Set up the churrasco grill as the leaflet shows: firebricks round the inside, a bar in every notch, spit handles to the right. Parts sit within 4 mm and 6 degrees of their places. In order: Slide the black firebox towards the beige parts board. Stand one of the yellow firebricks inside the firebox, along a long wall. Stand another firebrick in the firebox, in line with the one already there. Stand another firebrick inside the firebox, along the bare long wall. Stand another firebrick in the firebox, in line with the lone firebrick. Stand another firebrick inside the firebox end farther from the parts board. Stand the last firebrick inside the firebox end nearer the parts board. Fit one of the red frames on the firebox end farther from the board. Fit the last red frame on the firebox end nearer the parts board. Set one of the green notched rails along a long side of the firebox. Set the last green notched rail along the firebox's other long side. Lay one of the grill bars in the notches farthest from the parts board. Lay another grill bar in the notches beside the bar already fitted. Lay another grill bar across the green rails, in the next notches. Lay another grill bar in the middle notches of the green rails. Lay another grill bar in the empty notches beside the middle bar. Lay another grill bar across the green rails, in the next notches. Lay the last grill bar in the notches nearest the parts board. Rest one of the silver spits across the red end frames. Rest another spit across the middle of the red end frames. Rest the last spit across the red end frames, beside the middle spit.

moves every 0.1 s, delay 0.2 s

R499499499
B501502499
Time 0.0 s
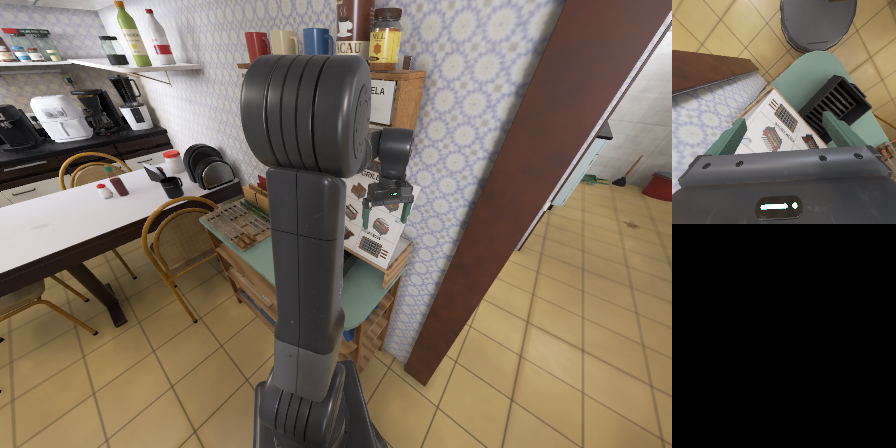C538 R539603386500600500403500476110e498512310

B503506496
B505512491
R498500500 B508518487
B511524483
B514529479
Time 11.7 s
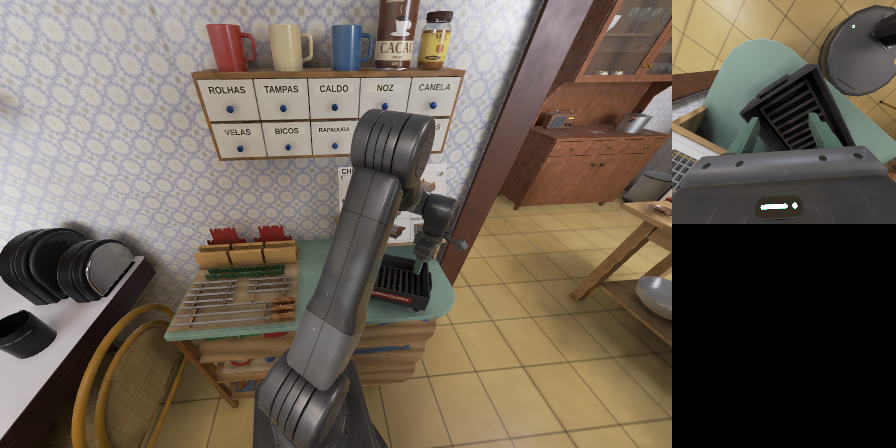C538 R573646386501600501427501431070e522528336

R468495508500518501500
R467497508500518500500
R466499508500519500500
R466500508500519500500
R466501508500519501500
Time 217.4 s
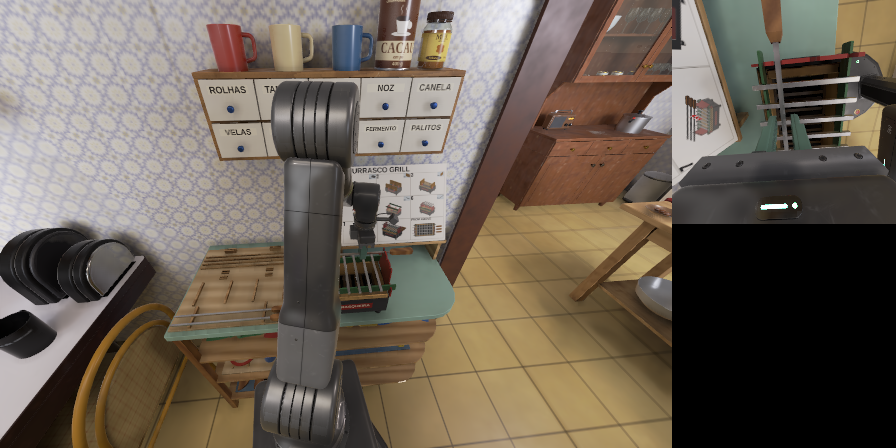C538 R526641392500600501508501400018e498519329

R499481499
R494469497
R487460495
R475463492
R462475488
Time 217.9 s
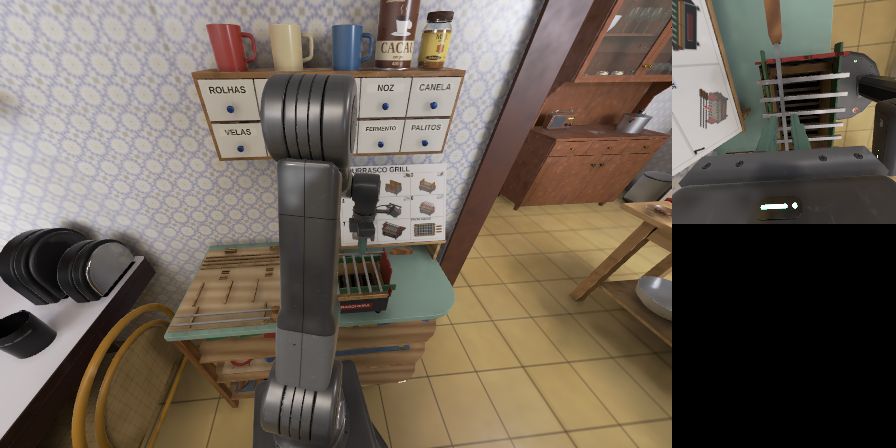C538 R523629391500600501508501400018e496515321

R453489485
R450501484
R449509485
R450515485
R450518485
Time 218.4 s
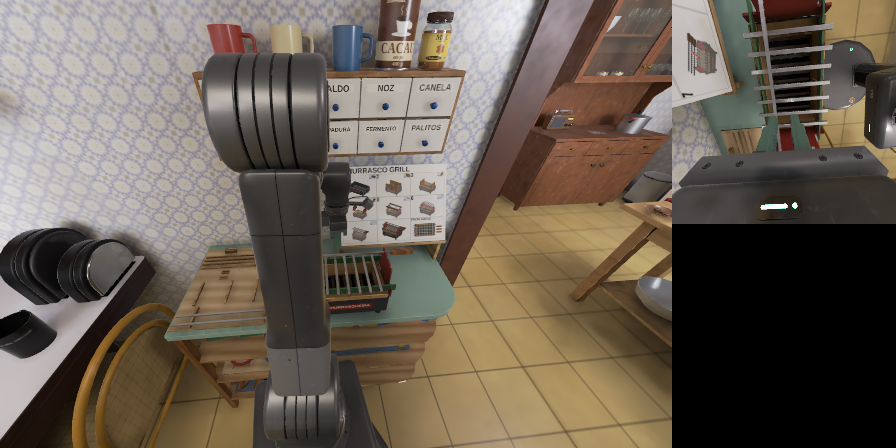C538 R499624384501600501508501400018e488512308

R451520486
R452522486
R453524486
R453525486
R454527486
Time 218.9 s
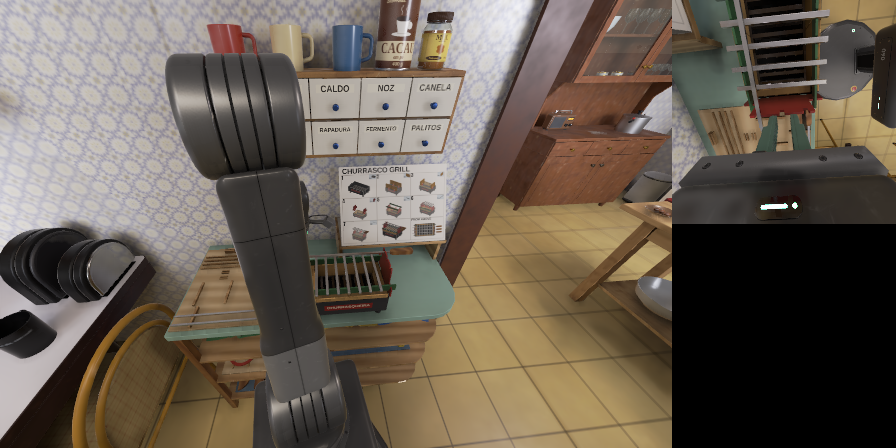C538 R472635376501600501508501400018e481512309

R455528486
R456529487
R457531487
R458533487
R461535488
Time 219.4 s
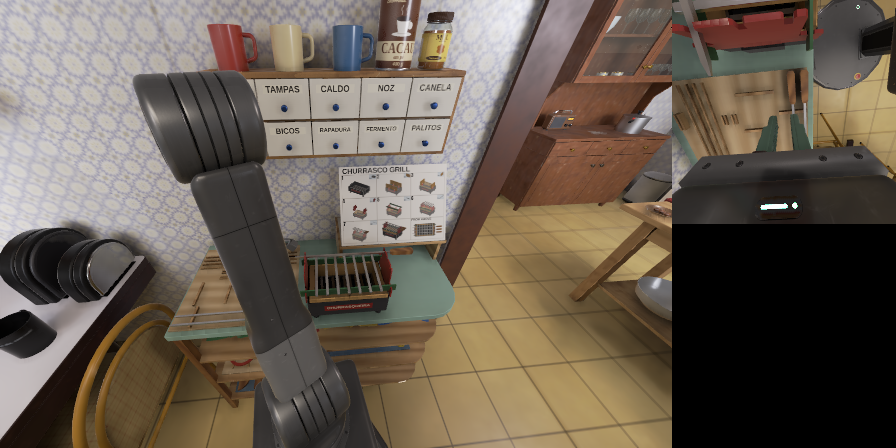C538 R447651368501600501508501400018e466517317

R464537489500499501500
R472535491
R483530494
R493520497
R498508499
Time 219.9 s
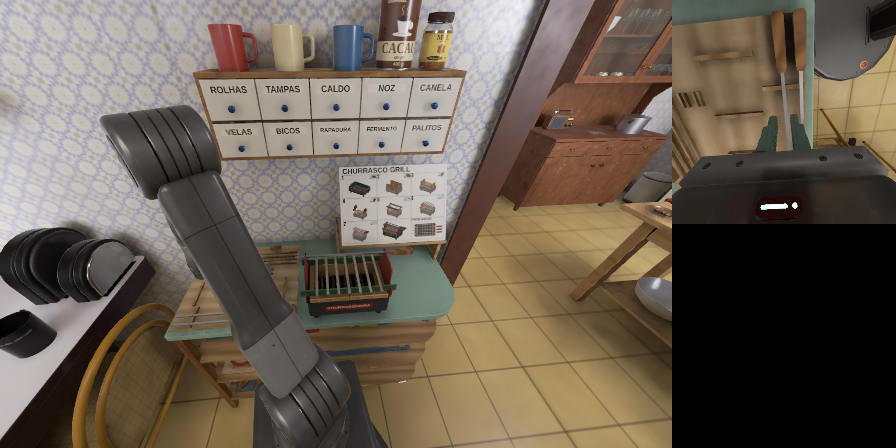C538 R430671363501600500509500400018e447528326

R500501500500500501500
hold
hold
R501499499
hold
R502499499
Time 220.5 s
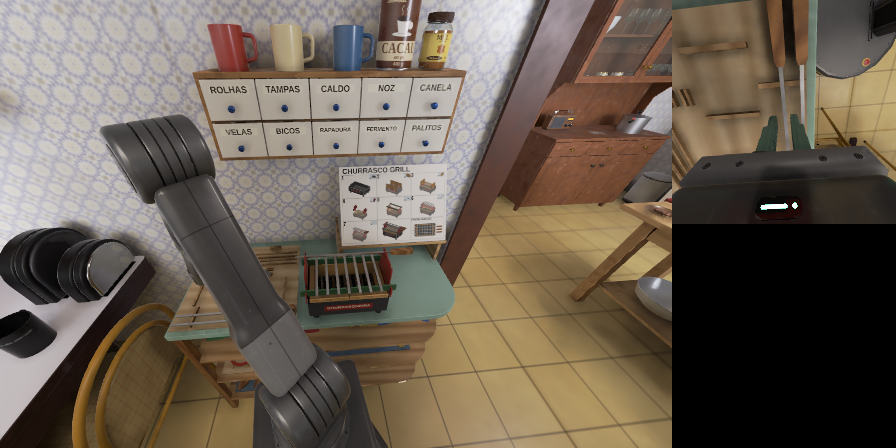C538 R430672363500600500509500400018e445529327

R503499500
R502499500
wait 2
R492505498
R485511497
R485517498
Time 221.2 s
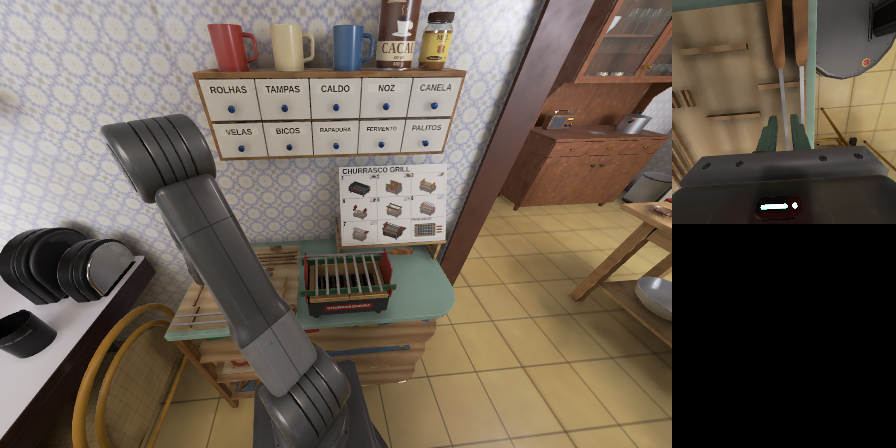C538 R430672363500600500509500400018e444530327

R490520499
R496518499
R499513499
hold
R501501500
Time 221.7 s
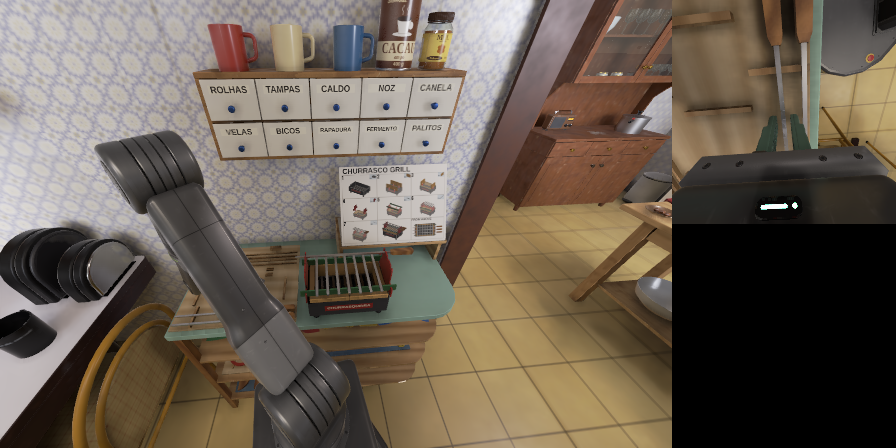C538 R424681362500600500509500400018e436537331

hold
R501499500500500500482
hold
hold
hold
hold
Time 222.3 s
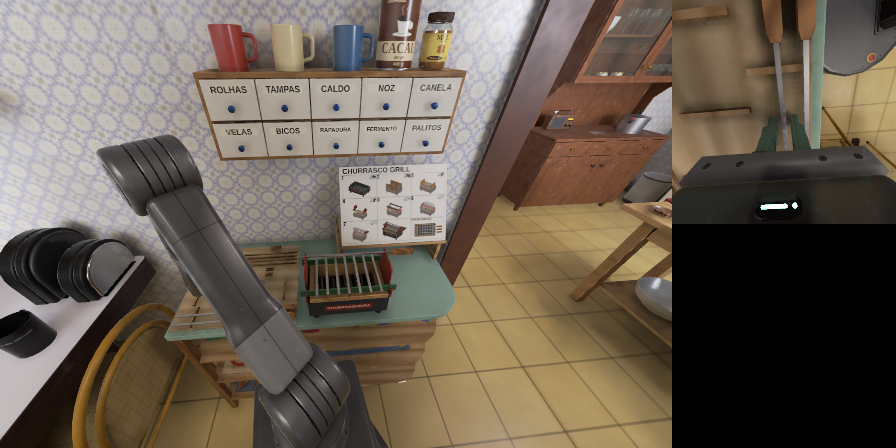C538 R424682362500600500509500400005e435537331

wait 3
R501487499
R501473498
R502460496
R503451494
R507447491
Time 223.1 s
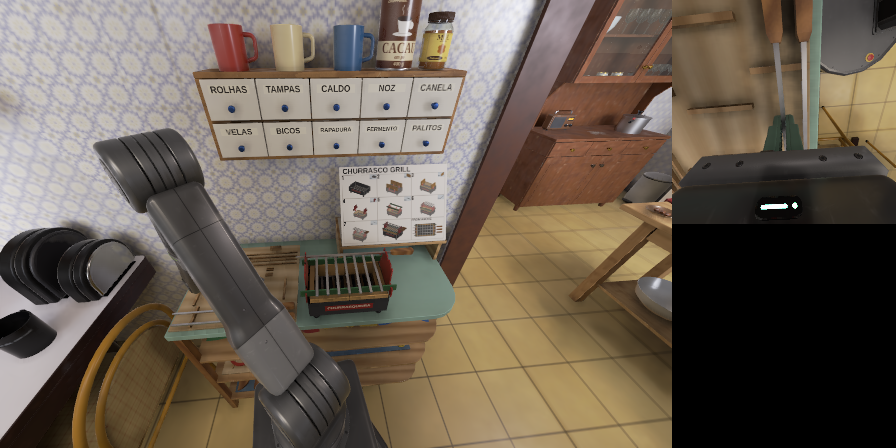C538 R424674362500600500509500400005e442530325

R512448488
R520451488
R528456490
R538463494
R545470499
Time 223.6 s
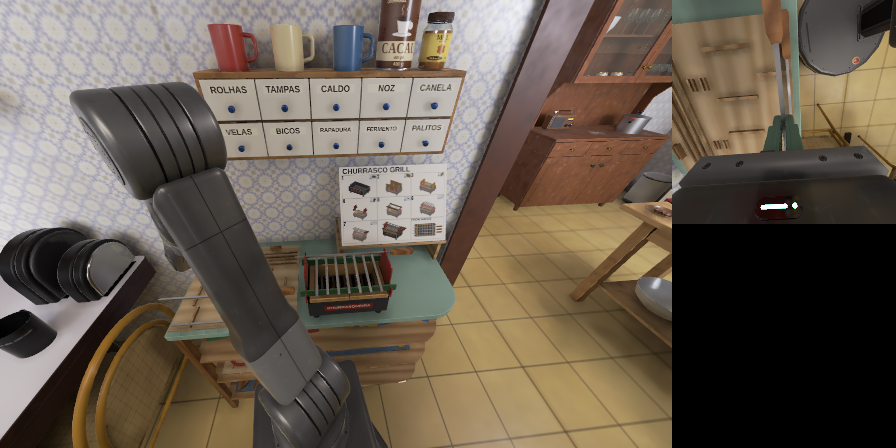C538 R430647357500600501509501400005e465515307

R549477503
R551483506
R553487509
R553490512
R553493514
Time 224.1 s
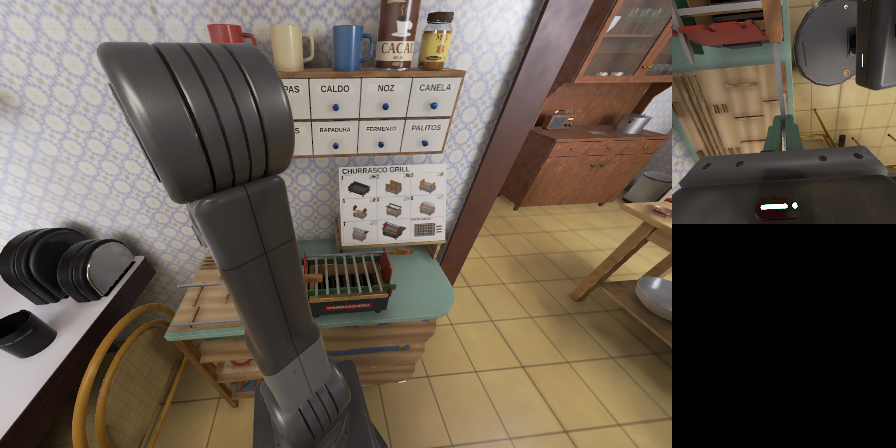C538 R459632358499600500509500400005e483510296

R553495515
R553496516
R553498517
R553500518
R552501520
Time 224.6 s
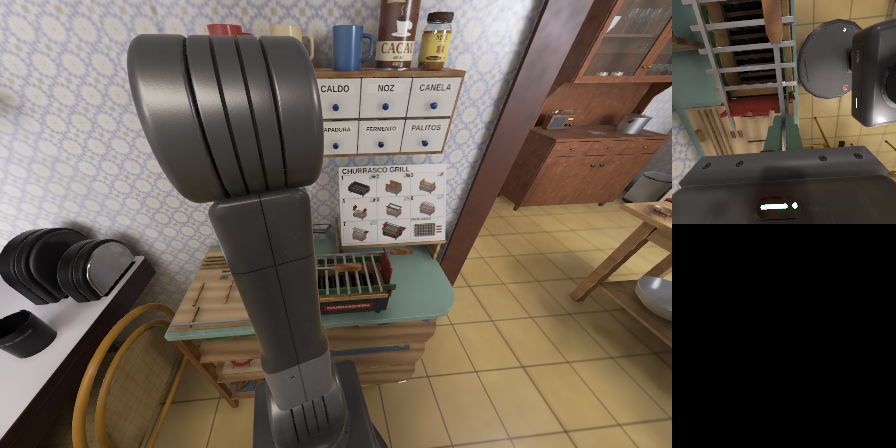C538 R484629366499600500509500400005e488510297

R552503520
R552504520
R551506520
R548508520
R537510516
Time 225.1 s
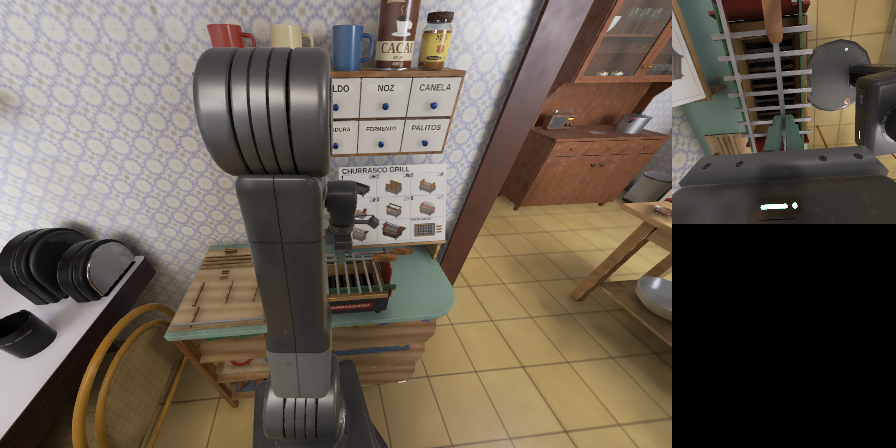C538 R512631376499600500509500400005e493512310

R525510511
R513506505
hold
hold
hold
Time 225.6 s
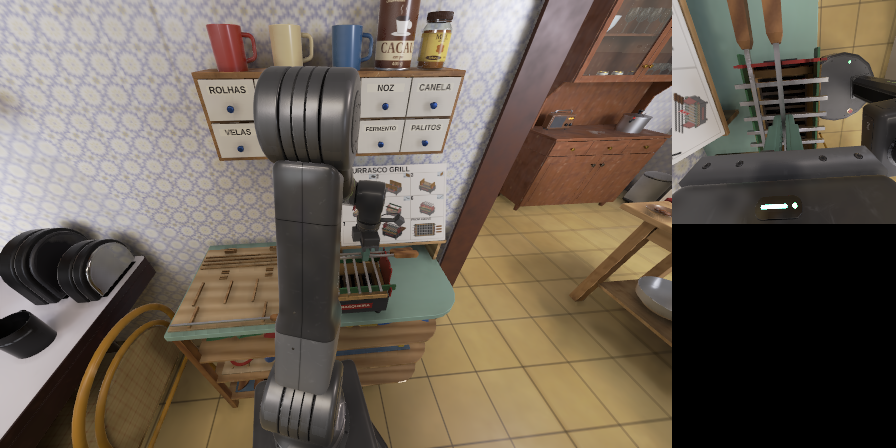C538 R527635382500600500509500400005e497515319

hold
hold
R499499500
R498500500
hold
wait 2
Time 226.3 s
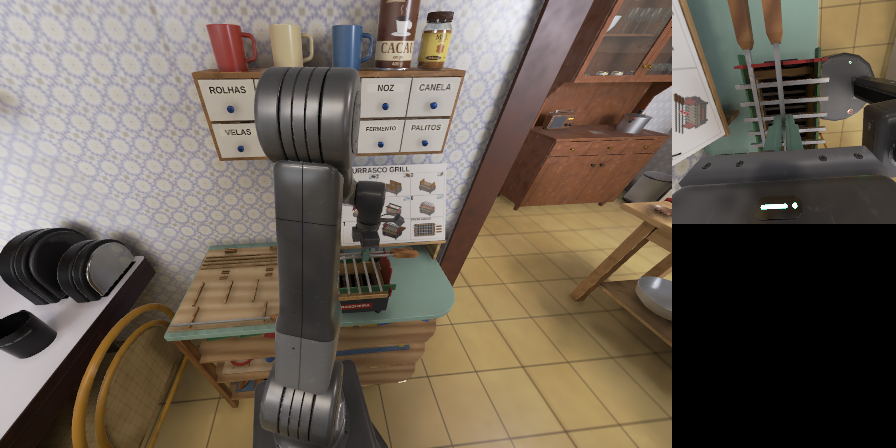C538 R527635382500600500509500400005e497515319

R500503499500501500500
R500507500
R500509500
R499508499
R499507499
R500506499
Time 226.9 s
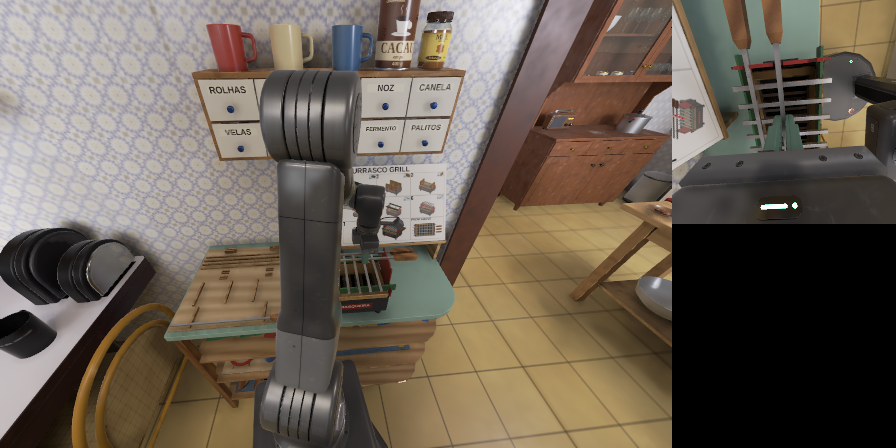C538 R527639382499600500508500400005e498516322

R500504500
hold
hold
hold
R499500499500500500514
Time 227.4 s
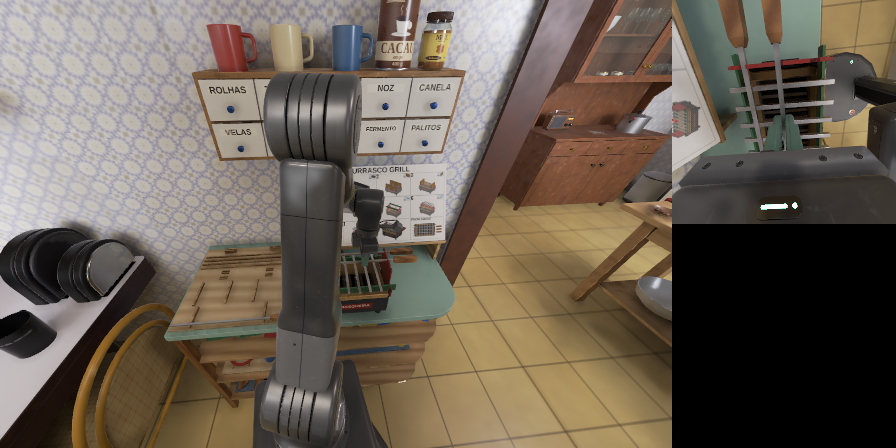C538 R527641382500600500508500400005e498517323

R499500499500500500513
hold
hold
hold
hold
R500493499
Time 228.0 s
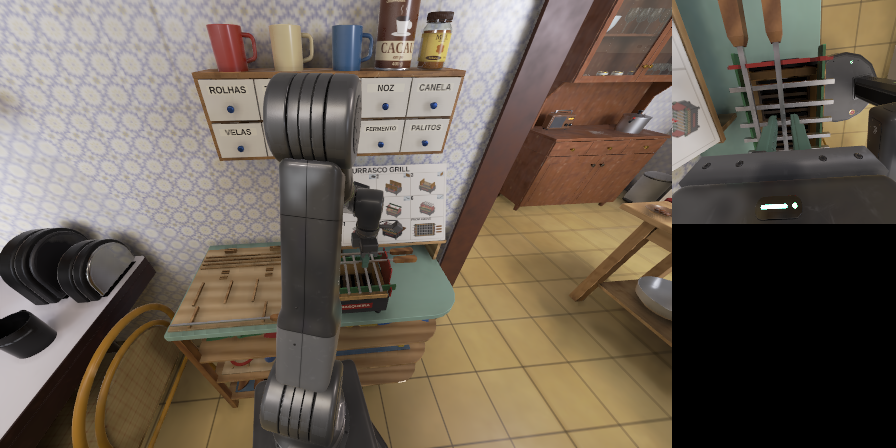C538 R527641382500600500508500400018e498517323

R499481499
R494469498
R486461496
R475463493
R462475491
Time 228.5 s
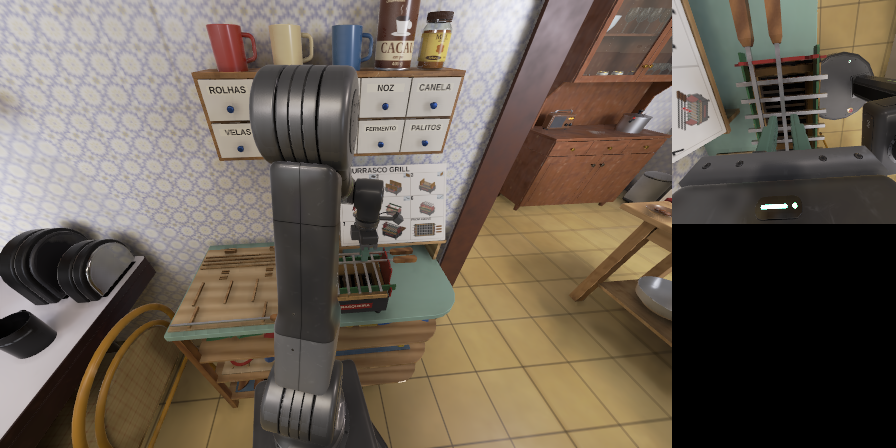C538 R524629382500600500508500400018e495513314

R452490488
R449502486
R449509486
R449514486
R450518486
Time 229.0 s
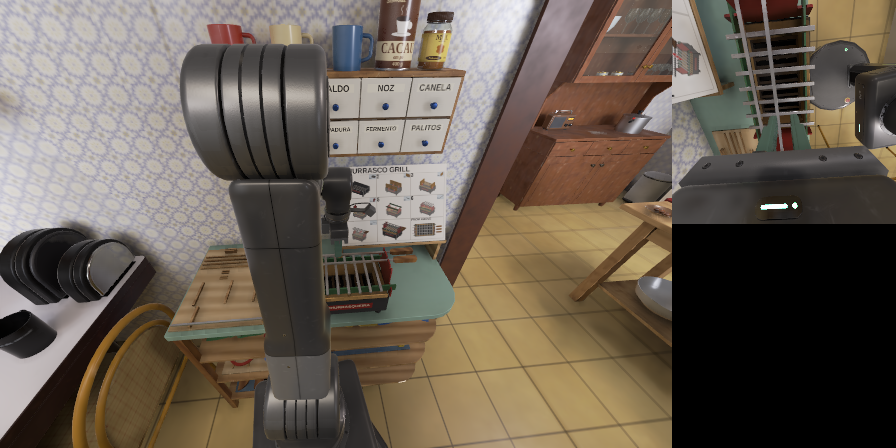C538 R499624376501600500508500400018e489510301

R451521486
R452523486
R453524485
R453525486
R454527486
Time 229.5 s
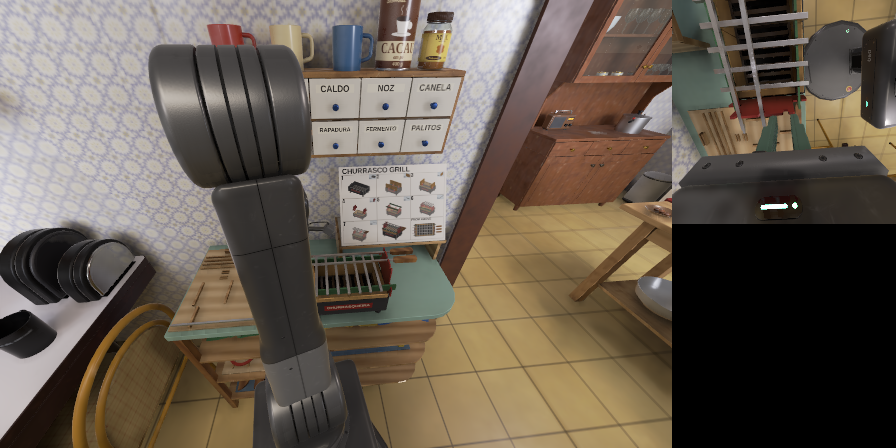C538 R473635368501600500508500400018e483511303

R455528486
R456529487
R457531487
R458533487
R461535488
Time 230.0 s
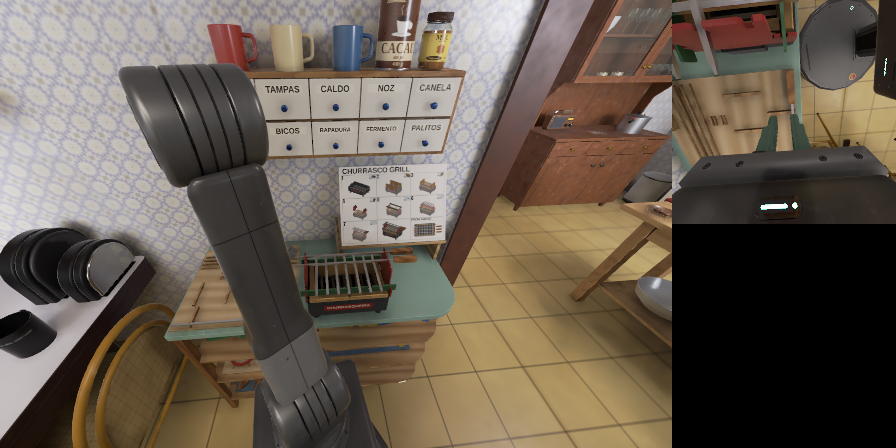C538 R448651360501600500508500400018e467515312

R464537490
R472535492
R483530495
R493520497
R499508499
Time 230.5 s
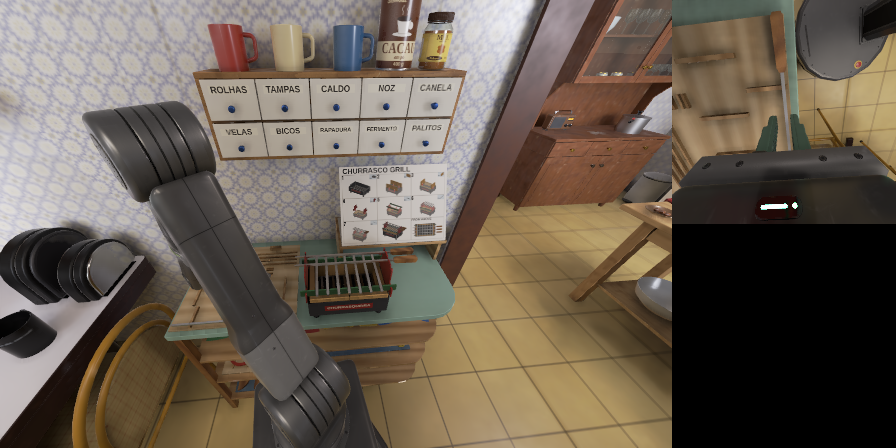C538 R431670355501600500508500400018e447526322

R501501499500499501500
hold
hold
R493505499
R486512498
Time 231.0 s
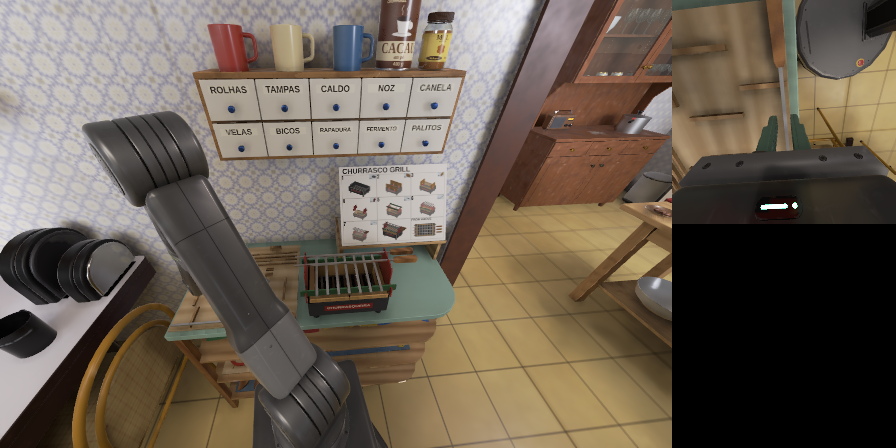C538 R430672355500600500509500400018e445527323

R486518498
R490521498
R495518499
R499512499
R501506500
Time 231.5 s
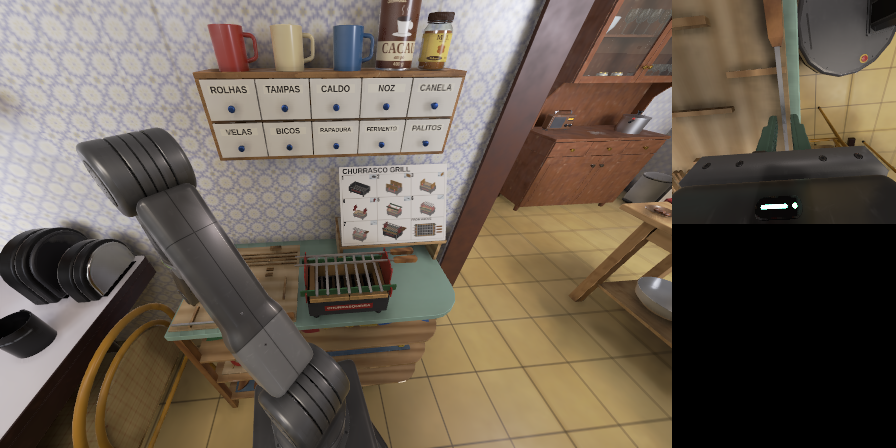C538 R425681354500600500509500400018e435534326

hold
hold
R501499499500500500482
hold
hold
hold
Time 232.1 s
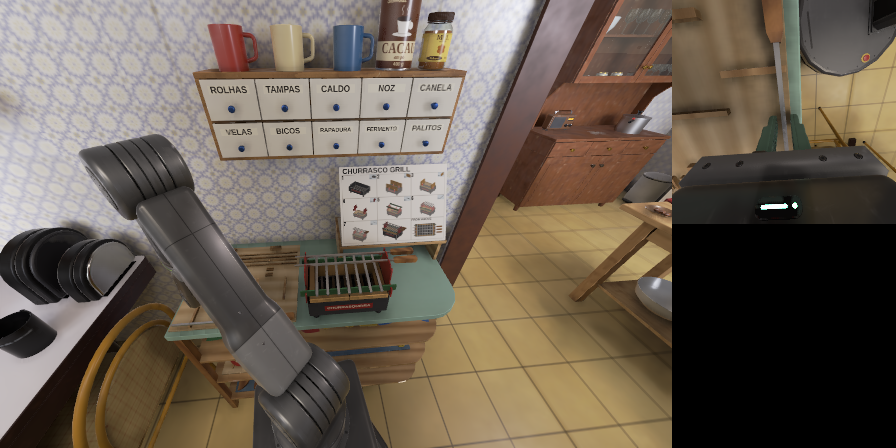C538 R424682354500600500509500400018e434536327

hold
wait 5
R502499500
hold
hold
hold
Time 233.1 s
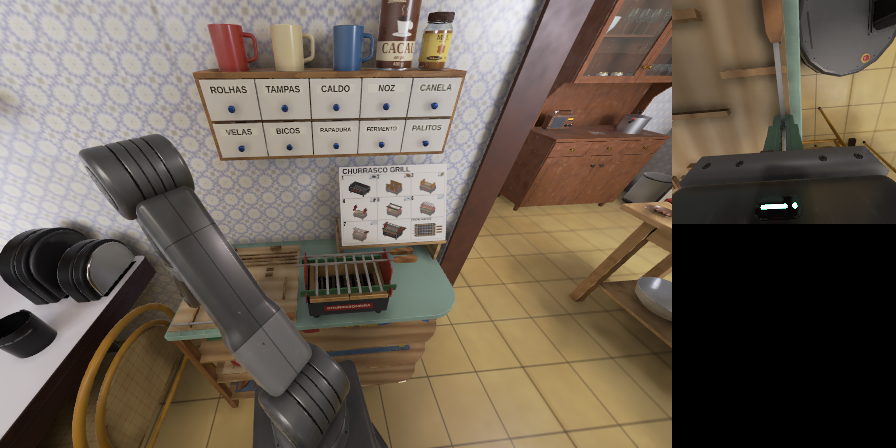C538 R425682355500600500509500400005e434536327

R503488498
R506476495
R516468488500501500500
R526464483
R535463484500501500500
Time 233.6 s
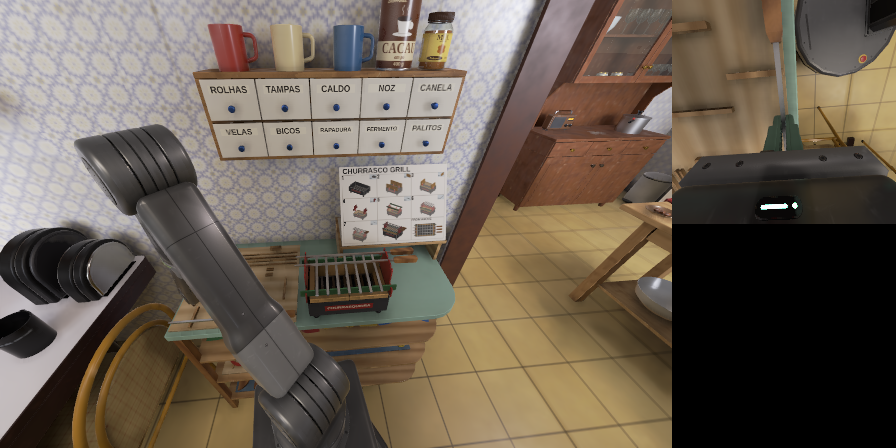C538 R428674352500600500509500400005e442529322

R541465488500501500500
R543468493
R545470497
R546472502
R547474505
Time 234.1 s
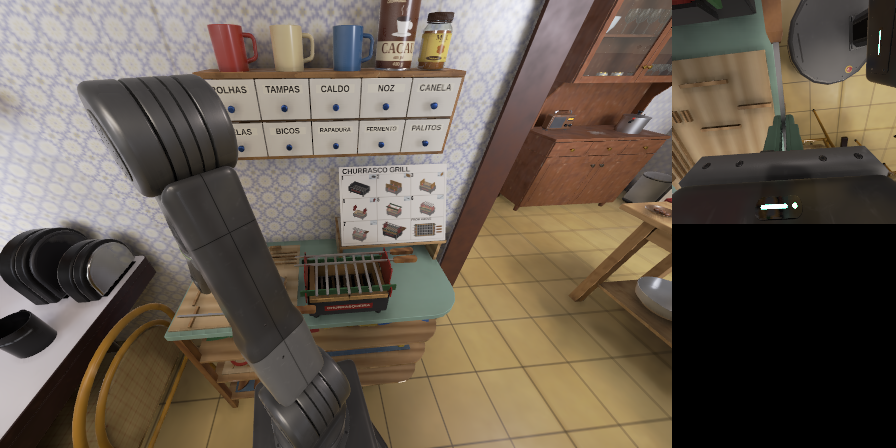C538 R449655347499600500507500400005e467514308

R548476508
R548477511
R548478513
R548480515
R549482517
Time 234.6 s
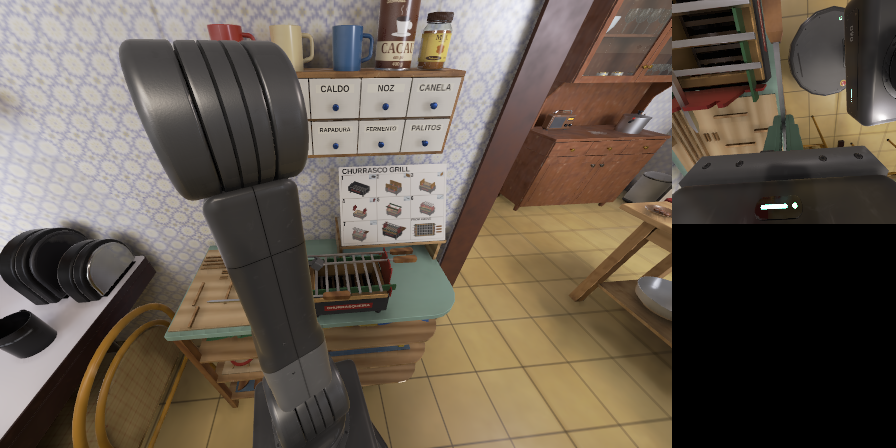C538 R478641352498600500507500400005e485510296

R549483519
R549485519500499498500
R550487520
R550490521
R550493522
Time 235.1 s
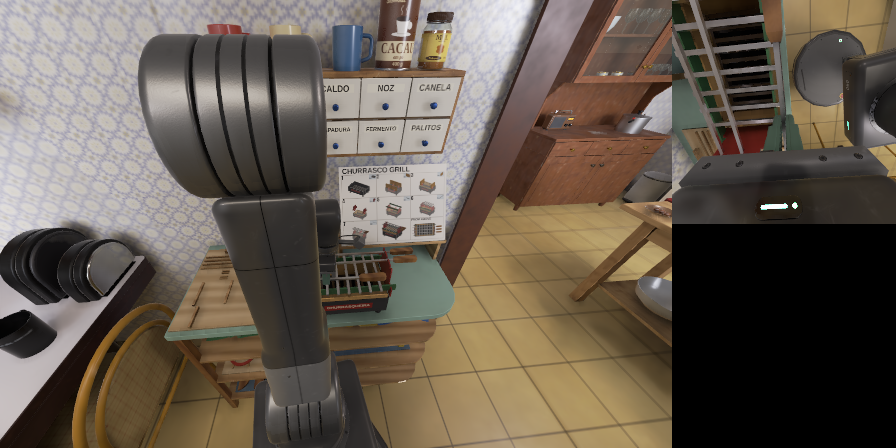C538 R502633361499600500508500400005e490510296

R549498522
R546502521
R534507516
R521510510
R510507505
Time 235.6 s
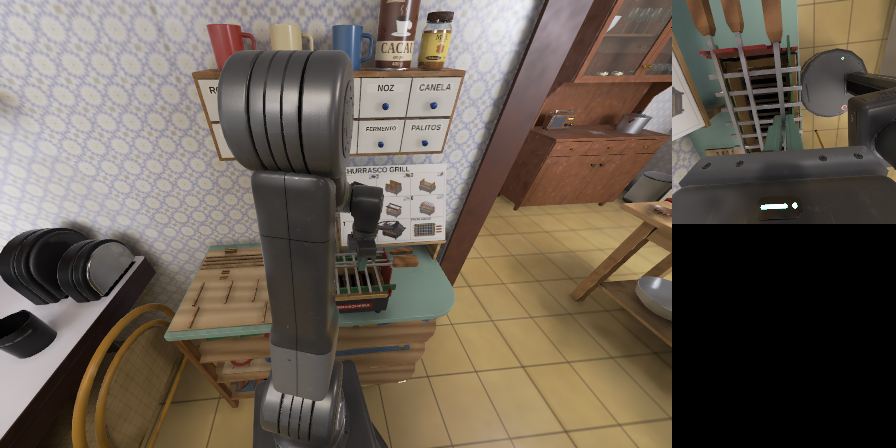C538 R525633371499600500508500400005e496512310

hold
hold
hold
hold
hold
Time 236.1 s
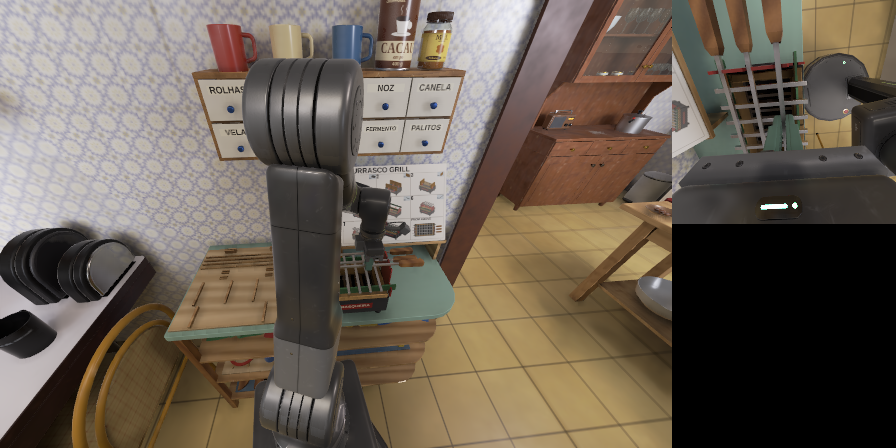C538 R528635373500600500508500400005e497513313

R498500500
hold
hold
R500499499
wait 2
R499503499
R499508499
R499509500501499500500
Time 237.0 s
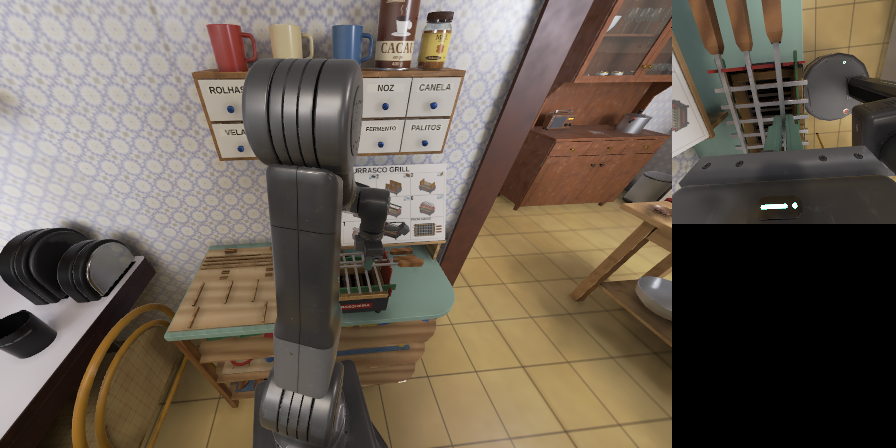C538 R528635373500600500508500400005e497513313

R499508500
R500507499
R500507499
hold
hold
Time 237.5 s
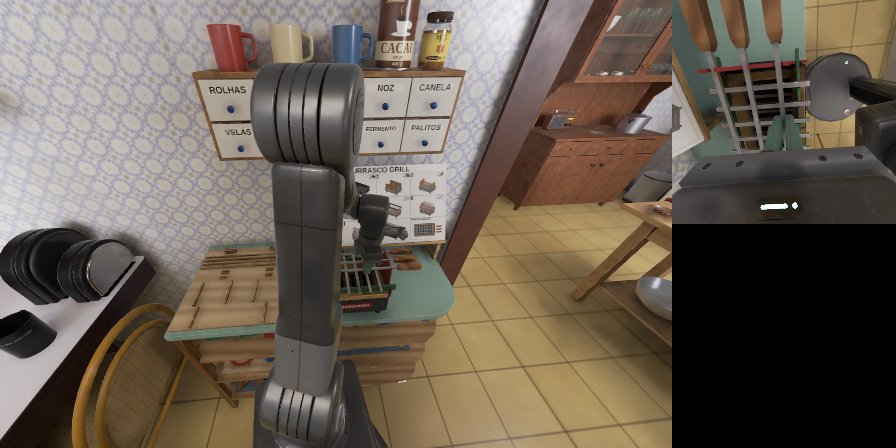C538 R528640373500600501509501400005e498514317

R499500500
hold
R500500500500500500515
R500500499500500500513
hold
hold
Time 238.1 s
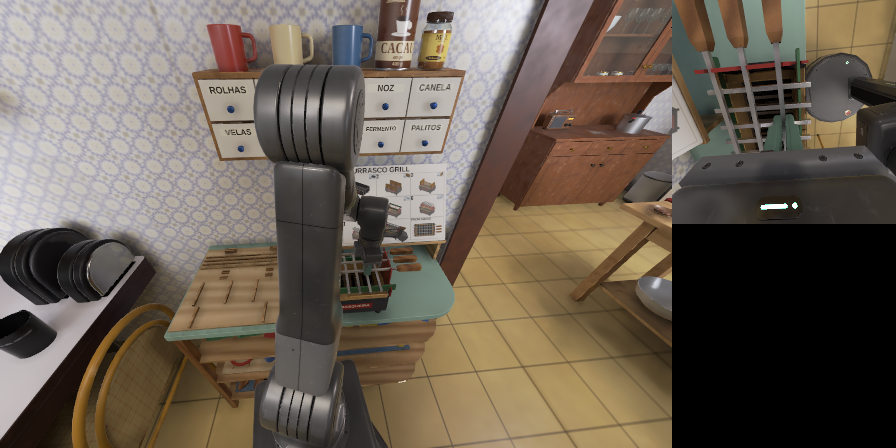C538 R528641373500600501509501400018e498514317

R499498500
R499487500
R500474498
R500461493
R501454486500500500540
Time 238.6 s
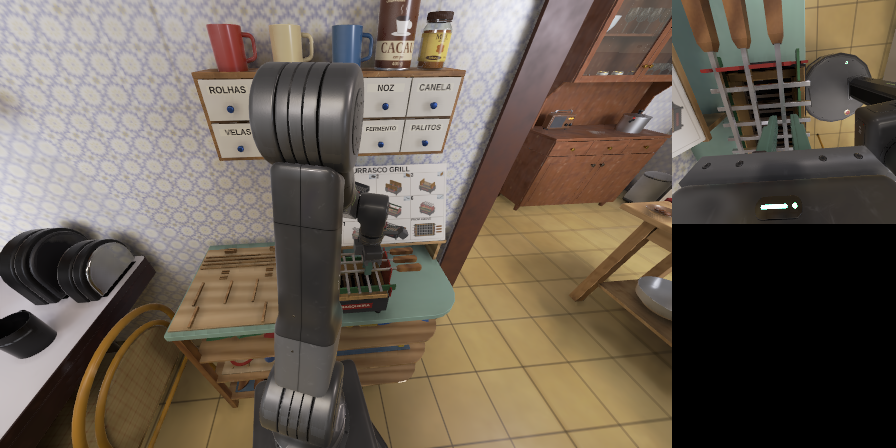C538 R528633372500600501509501400018e497513312

R502457473500500500540
R502466463499500500540
R502477465499500500540
R502486475500500500537
R501494487
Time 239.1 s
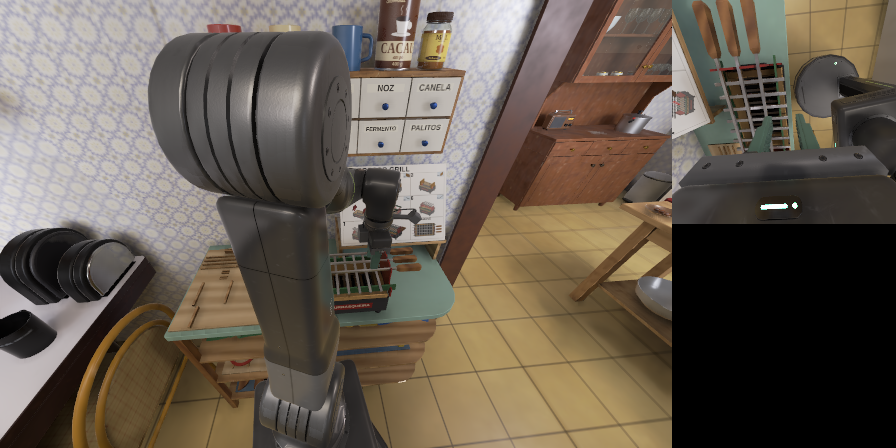C538 R529614358500600501509501400058e491509289

R500498496
R500500500499500500500
hold
hold
hold
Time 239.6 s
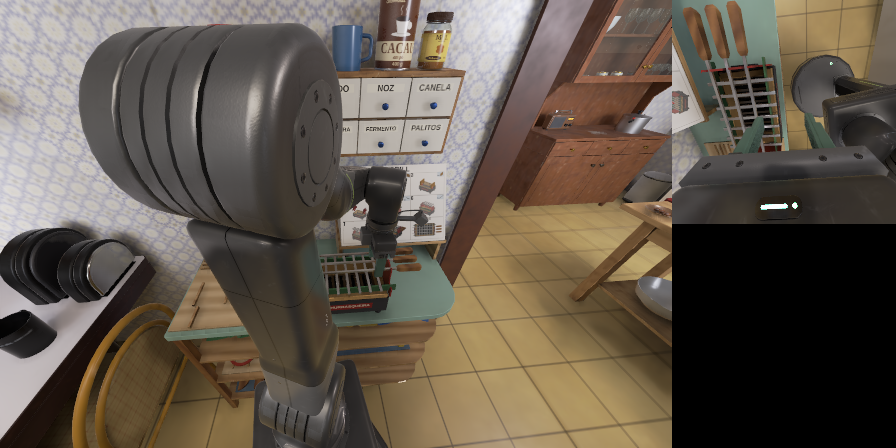C538 R529614355500600501509501400058e490509285

R499500500
hold
hold
hold
hold
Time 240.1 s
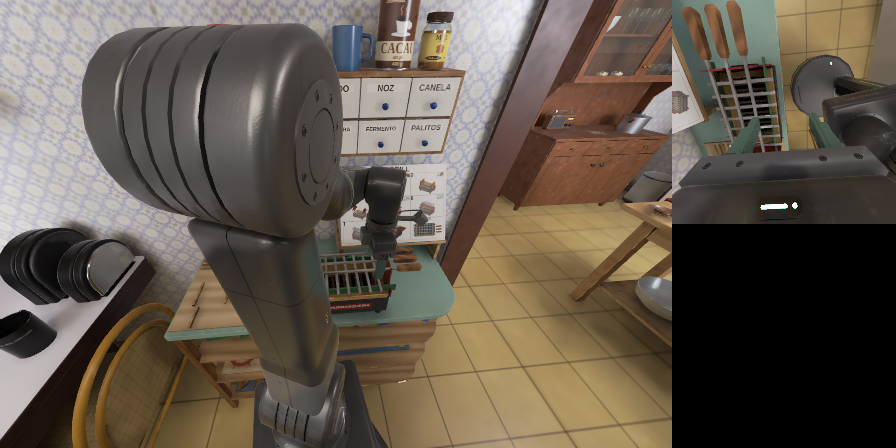C538 R529614355500600500509500400070e490509285

hold
hold
hold
hold
hold
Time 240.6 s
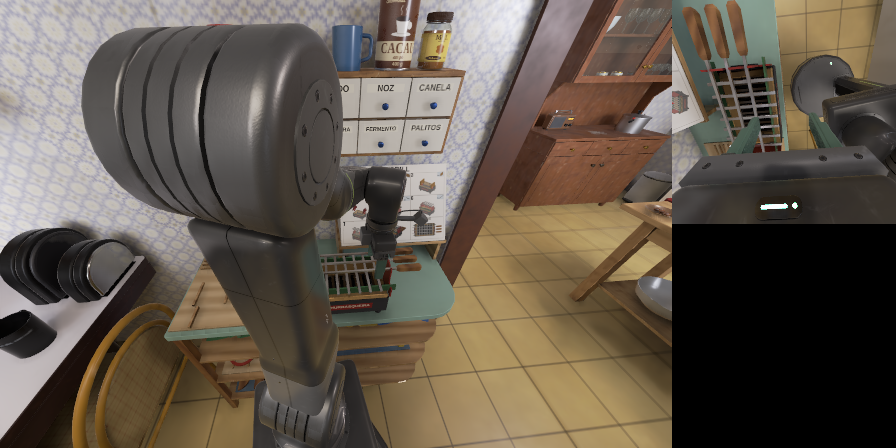C538 R529614355500600500509500400070e490509285

done
